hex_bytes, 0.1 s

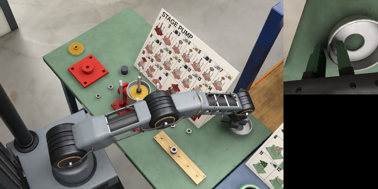R 383 1220 638, 2 99 13, 99 0 -17, 22. Base. Camera 1254, 2 85 53, 100 -2 0

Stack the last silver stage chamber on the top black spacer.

800800800800800800C39800800800
